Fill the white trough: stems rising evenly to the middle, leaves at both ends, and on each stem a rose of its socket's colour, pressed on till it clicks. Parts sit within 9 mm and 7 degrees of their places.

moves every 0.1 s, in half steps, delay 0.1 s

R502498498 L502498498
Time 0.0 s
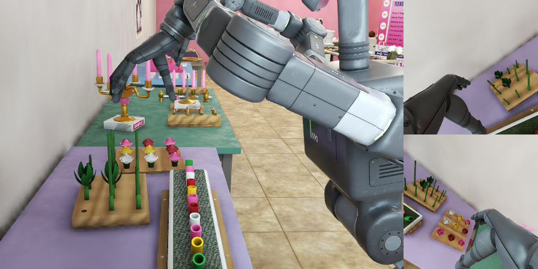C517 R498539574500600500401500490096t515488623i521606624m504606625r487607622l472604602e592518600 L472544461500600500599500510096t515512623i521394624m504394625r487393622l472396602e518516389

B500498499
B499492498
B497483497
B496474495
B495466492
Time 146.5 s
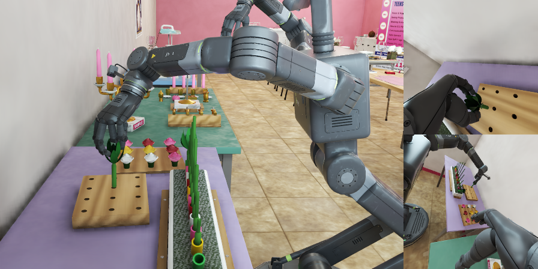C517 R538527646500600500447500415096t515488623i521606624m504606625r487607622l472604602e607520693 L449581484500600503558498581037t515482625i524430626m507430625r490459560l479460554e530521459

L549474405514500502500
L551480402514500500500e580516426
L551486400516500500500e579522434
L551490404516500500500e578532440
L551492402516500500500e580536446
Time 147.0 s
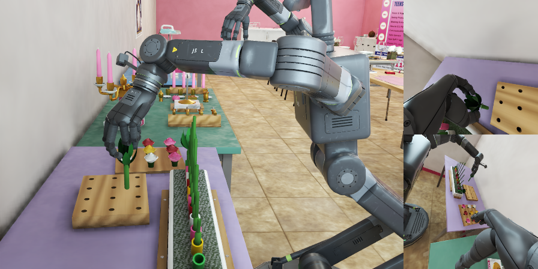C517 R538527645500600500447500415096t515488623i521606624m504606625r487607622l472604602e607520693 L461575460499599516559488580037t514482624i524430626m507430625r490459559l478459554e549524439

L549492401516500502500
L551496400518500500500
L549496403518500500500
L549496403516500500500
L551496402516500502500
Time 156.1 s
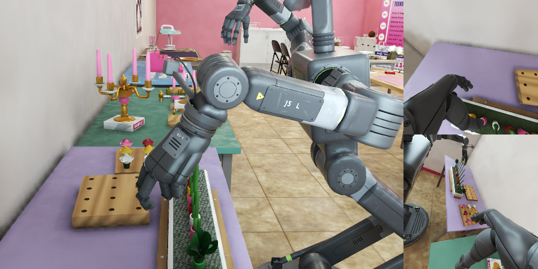C517 R538527645500600500447500415096t515488623i521606624m504606625r487607622l472604602e607520693 L487575417502585553574463556075t514499624i524409626m507408626r490460566l478461560e579544425

L458504609493522507500
L460502608493522509500
L462508608493524509500
L462508608493524509500
L462508610493524509500
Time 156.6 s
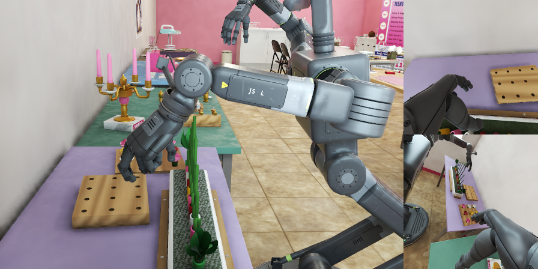C517 R538527645500600500447500415096t515488623i521606624m504606625r487607622l472604602e607520693 L476577446506589545587473541075t514499624i524409626m507408626r490460566l478461560e574540426

L464510610491526509500e453474518
L466510609491526509500e451470522
L466508610491526509500e446472525
L466510610493526511500e442474531
L466510610493528511500
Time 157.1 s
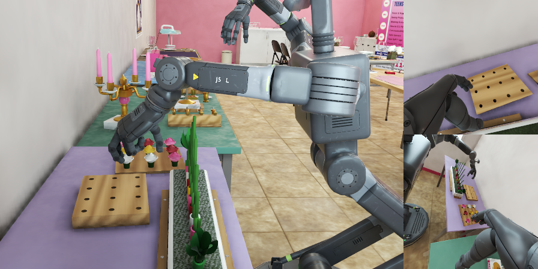C517 R538527645500600500447500415096t515488623i521606624m504606625r487607622l472604602e607520693 L466580475508593536596483521075t514499624i524409626m507408626r490460566l478461560e561533431

L468514609491528509500
L469512611491526509500
L470512609491526511500e437482550
L472512609493526511500e438482555
L472514609493526511500e433488564
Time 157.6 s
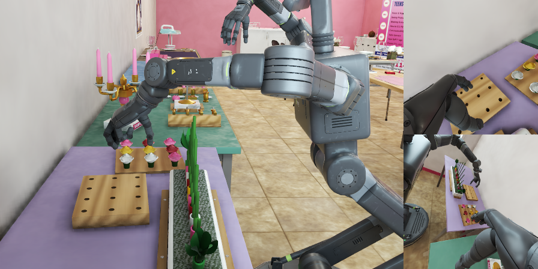C517 R538527645500600500447500415096t515488623i521606624m504606625r487607622l472604602e607520693 L457584504508596525600493496075t514499624i524409626m507408626r490460566l478461560e543528443

L472514607491526509500e435494568
L474516608491526509500e438496573
L474514610493524509500
L476514608493522509500
L476514608493522509500
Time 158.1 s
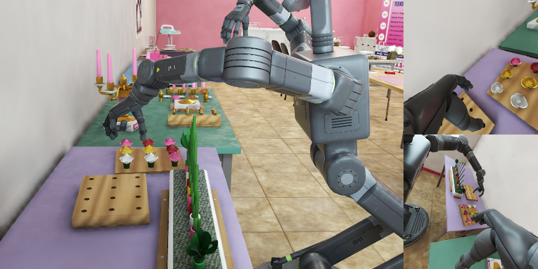C517 R538527646500600500447500415096t515488623i521606624m504606625r487607622l472604602e607520693 L449589537505599515596499471075t514499624i524409626m507408626r490460566l478461560e523526466

L478516608493522509500e454512589
L478518606493522509500e462510592
L478518608495520509500
L480520608495518507500
L480522606495518507500
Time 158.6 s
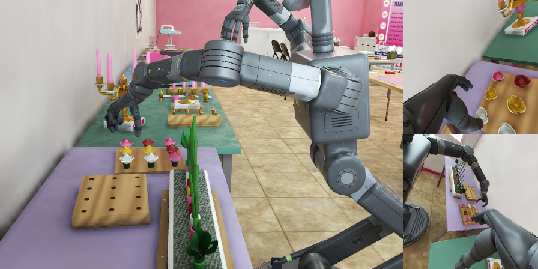C517 R538527646500600500447500415096t515488623i521606624m504606625r487607622l472604602e607520693 L442594563501600508589503455075t514499624i524409626m507408626r490460566l478461560e514530486

L480524604495516507500e484536605
L483526599495514507500e492536606
L487526587497512506500
L489526569498510504500e506552579
L493526541e507550551
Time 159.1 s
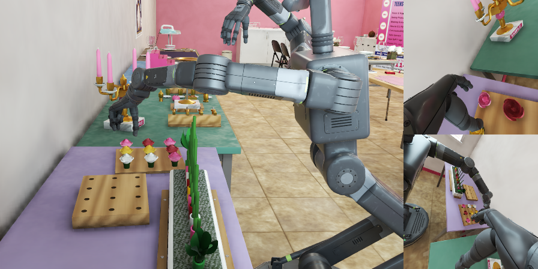C517 R538527646500600500447500415096t515488623i521606624m504606625r487607622l472604602e607520693 L437602589497600504582505443075t514499624i524409626m507408626r490460566l478461560e510540513

L498528518499502504500e503542525
L500520502e501526508
hold
hold
hold
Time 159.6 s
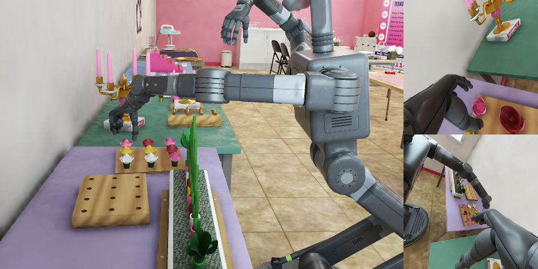C517 R538527646500600500447500415096t515488623i521606624m504606625r487607622l472604602e607520693 L436607593495600503581506441075t514499624i524409626m507408626r490460566l478461560e511549520

hold
hold
L502498496
L505498495
L505496495
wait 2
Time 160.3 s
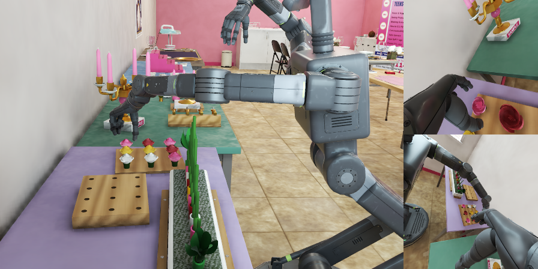C517 R538527646500600500447500415096t515488623i521606624m504606625r487607622l472604602e607520693 L437607593495600503581506441075t514499624i524409626m507408626r490460566l478461560e511549519

hold
L502498498
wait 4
L502512496t501494500i500503500m500505500
L502528496500500498500t501489500i500509500m500510500e501532504
L502540496t500488500i500510500m500512500e503546506
L502542498t500488500i500510500m500512500e505544509
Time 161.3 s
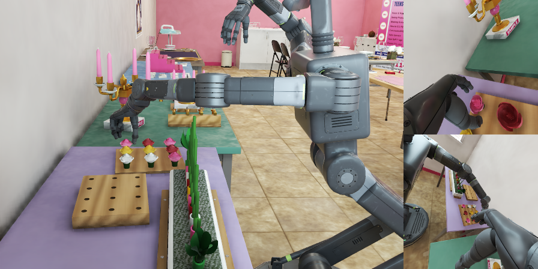C517 R538527646500600500447500415096t515488623i521606624m504606625r487607622l472604602e607520693 L437611593496600503581505441060t515491624i524415626m507416626r490460566l478461560e511552519

L502534498t500490500i500511500m500513500
L502524498t500491500i500512500m500513500
L502510498t500491500i500513500m500513500
Lt500491500i500513500m500506500
Lt500490500i500507499m500506499
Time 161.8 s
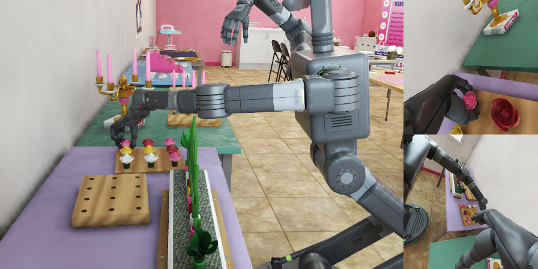C517 R538527646500600500447500415096t515488623i521606624m504606625r487607622l472604602e607520693 L437618593496600503581505441026t515476624i524433626m507436626r490460566l478461560e511559520

Lt500499499i499503499m500502499
Lt501495498i499504498m499503498r500500498l501500498
Lr500500497
Lt501493499i499506499m500503500r500500497l501500497
Lm500503500r500500497
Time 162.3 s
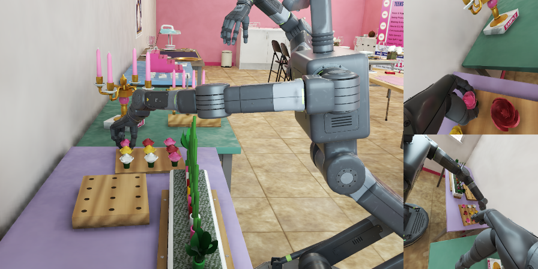C517 R538527646500600500447500415096t515488623i521606624m504606625r487607622l472604602e607520693 L437618593496600503581505441021t515474624i524436625m506439624r490460563l479461558e511559520

Lr500500497l500500498
Lr500500497l500500498
hold
L502494498r500499498l500499498
L502480498
L502460496
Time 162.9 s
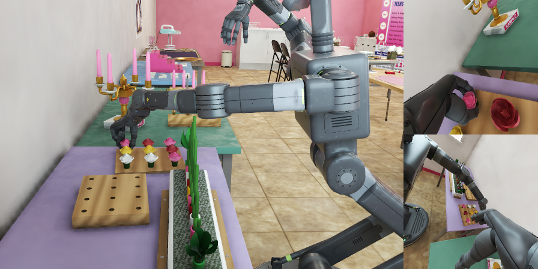C517 R538527646500600500447500415096t515488623i521606624m504606625r487607622l472604602e607520693 L437618593496600503581505441021t515474624i524436626m506440625r490460559l479460554e511559520

L507436491498496500500r499499499l500499499
L514420486496492501500e493462473
L528414469494486503500
L543416451492480503500
L555424436489476505500
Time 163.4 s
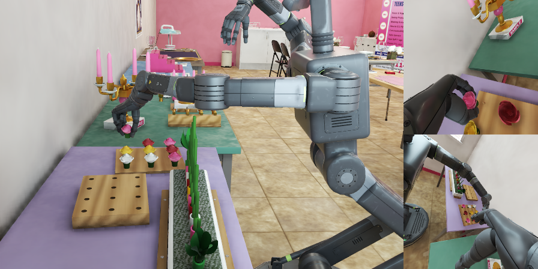C517 R538527646500600500447500415096t515488623i521606624m504606625r487607622l472604602e607520693 L440602589495600500584504446021t515474624i524436626m506440625r490459558l478459553e510550512

L563436432487474504500
L568446428485472504500
L571452422485470504500e513444449
L571458420483468504500e516444456
L571462420483468504500
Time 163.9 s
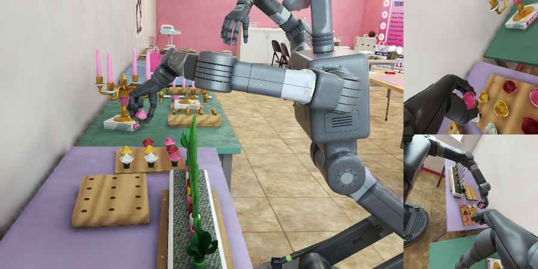C517 R538527646500600500447500415096t515488623i521606624m504606625r487607622l472604602e607520693 L456586571491599487595504468021t515474624i524436626m506440625r490458558l478459553e512534494

L571466418483466504500
L571468416483466506500e520454468
L574472415483468506500e522450471
L574474415483470504500e524456469
L574480415486472502500e524464467
